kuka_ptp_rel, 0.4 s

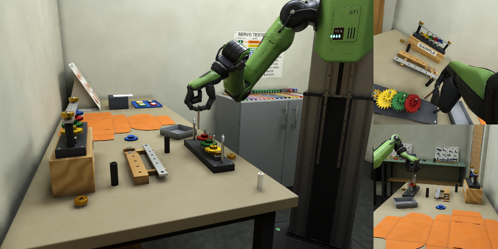R joints 7 34 124 -105 56, 458 -371 136, 6 -7 -100, 61 -78 9, 0, tips 17 37 105, 19 53 108, 7 45 62, -10 43 55. Torso joints 715. Base. Camera 1215 44 312, -83 -50 -24, -52 86 0

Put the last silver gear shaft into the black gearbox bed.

PTP_REL {A1 -2.16, A2 0.61, A3 1.42, A4 -0.03, A5 1.77}
